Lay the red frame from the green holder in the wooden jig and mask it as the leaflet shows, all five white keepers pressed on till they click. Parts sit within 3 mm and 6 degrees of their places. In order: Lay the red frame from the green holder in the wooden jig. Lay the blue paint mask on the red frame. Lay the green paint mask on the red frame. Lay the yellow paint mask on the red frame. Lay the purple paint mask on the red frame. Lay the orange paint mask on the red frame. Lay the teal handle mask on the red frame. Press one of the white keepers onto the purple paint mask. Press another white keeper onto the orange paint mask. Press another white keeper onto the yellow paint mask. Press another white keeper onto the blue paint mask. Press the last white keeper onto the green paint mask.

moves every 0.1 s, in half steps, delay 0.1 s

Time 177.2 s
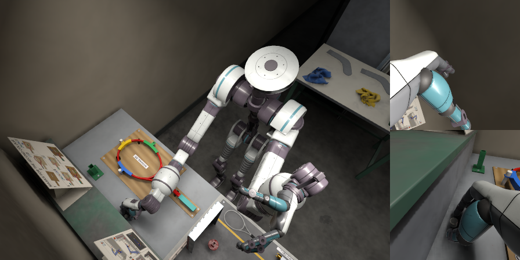C556 R418898353470589465425500566022t522528653i522588655m509554593e510857455 L548676294401484496501469595119t521514652i530370654m506370654e586789339

Rt500505500i501495500
Rt500508500i501492500
Rt499511500i501490500
Rt499511500i501489500
Rt499501500i500498500
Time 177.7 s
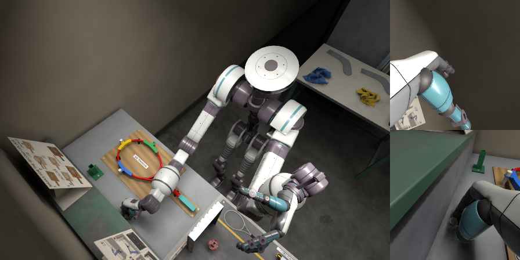C556 R418898353470589465425500566009t522536653i523579655m509554593e510858455 L548676294401484496501469595119t521514652i530370654m506370654e586789339

Rt500507498i501492498m500500498
Rt501515495i503485495m500499496
R500498500t501521493i503480493
R501470502i503481493m500500496
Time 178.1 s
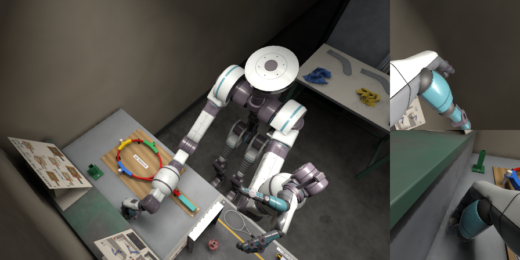C556 R418898353470589466425500566004t522540653i524574654m509554590e510858455 L548676294401485496501469595119t521514652i530370654m506370654e586789339

R501438510t501514496i502486495m500500496
R506418536500502500500t502511497i502489496m500500496
R515420566500504500500t502513497i502487496m500500496e493524548
R520434588500506500500t502516495i503484495m500500496e494534564
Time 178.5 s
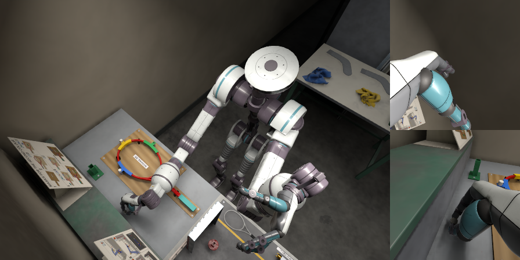C556 R420885359470589466425500567003t522540652i524575654m509553585e509859458 L548676294401484496501469595119t521514652i530370654m506370654e586789339

R521446600500506500500t502518494i503482494m500500496e498536571
R523460608501506498500t502520494i503480493m500500496e505538576
R524466612501506498500m500501497e508534577
R525476614502508499500e509532581
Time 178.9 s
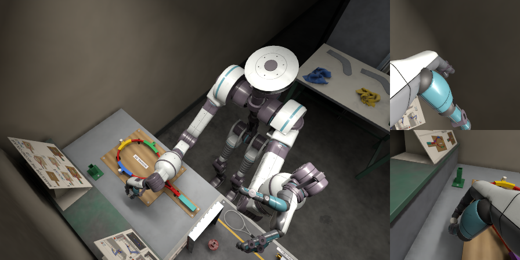C556 R425873380468589466428500569003t522541653i524574654m509554580e509867473 L548676294401485496501469595119t521514652i530370654m506370654e586789339

R525482614502508499500m500502499e512530582
R526488615502508499500e514528583
R526488615501508498500e533532571
R526494615501508498500e552536562
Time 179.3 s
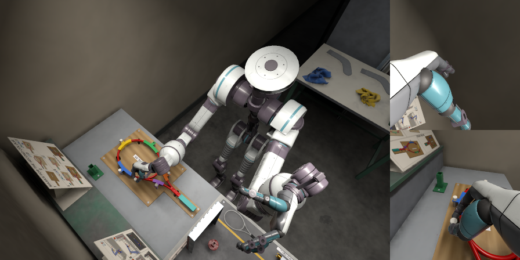C556 R431869405466588468432500573004t521541653i524574654m509556579e512874492 L548676294401484496501469595119t521514652i530370654m506370654e586789339

R526498617502508499500e555532565
R528500617502508499500e564530561
R526500617502510499500e564526562
R527508619502510499500e553520574
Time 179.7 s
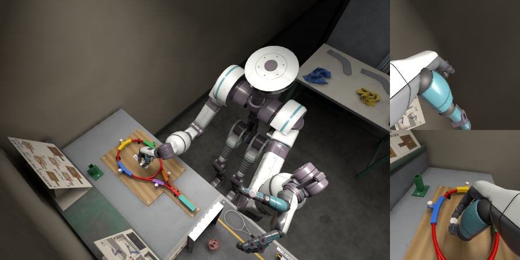C556 R438868430465589469435501576004t521541653i524574654m509556579e525881506 L548676294401484496501469595119t521514652i530370654m506370654e586789339

R526510617502510499500t503520494e544512587
R526514615502510499500e549508588
R526514615502510501500e568508574
R526522615502510499500e574506574
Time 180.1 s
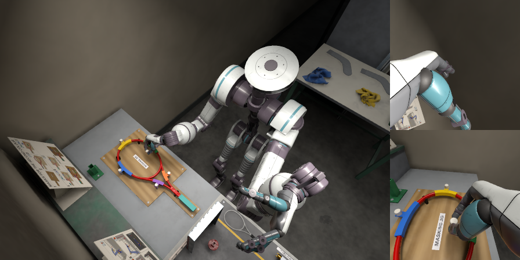C556 R443870455463589472441501580004t522541653i524574654m509556579e537884523 L548676294401484496501469595119t521514652i530370654m506370654e586789339

R526526609502510499500e568500576
R520528590502510499500e557496567
R515528564502508499500t504517494i503482494e546496549
R508516533t504519493i503480493
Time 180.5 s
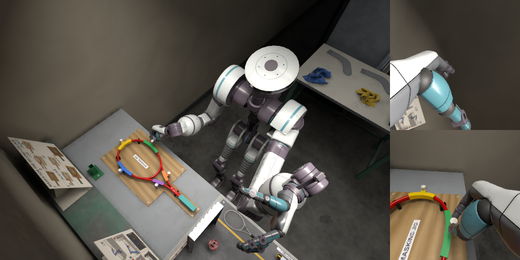C556 R449875476462589475446501584004t522541653i524574654m509556579e552884539 L548676294401485496501469595119t521514652i530370654m506370654e586789339

Rt503513496i502486496m500500499
Rt501507498i501492498
hold
R500502500500502500500t499507498
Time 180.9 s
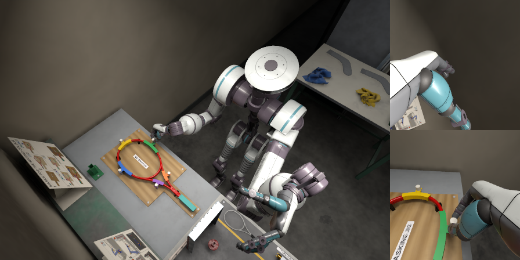C556 R450877479462589475447500585005t523540653i524575655m509556578e555884542 L548676294401485496501469595119t521514652i530370654m506370654e586789339

R500510500
R500520500
R500526500
R500524500
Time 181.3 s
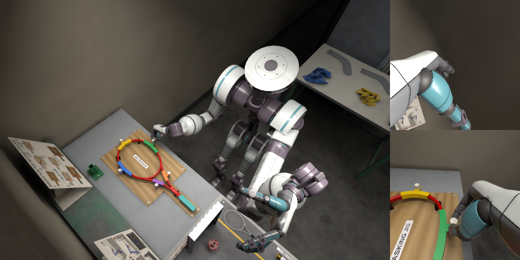C556 R450880479461589476447501585005t521540653i524575655m509556578e557884542 L548676294401485496501469595119t521514652i530370654m506370654e586789339

R500522500
R500520500
R501518502
R500516500
